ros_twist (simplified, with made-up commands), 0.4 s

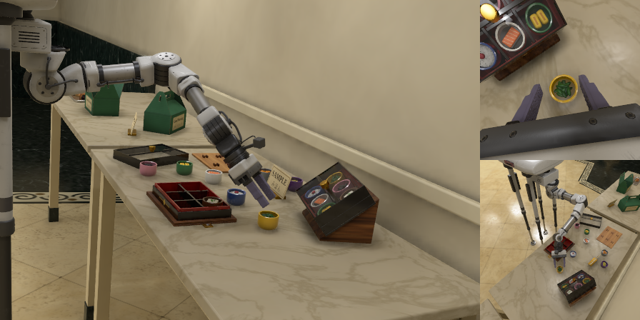R 735 -484 80, 50 -49 -71, -70 -71 0, 61. Base. Camera -16 -1669 543, 47 85 -25, 88 -46 11

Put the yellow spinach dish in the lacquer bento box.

twist: {linear: {x: 0.016, y: -0.015, z: -0.016}, angular: {x: 0.00, y: 0.01, z: 0.00}}
gripper: {position: 0.061}
cmd_vel: {linear: {x: 0.000, y: 0.000}, angular: {z: 0.000}}
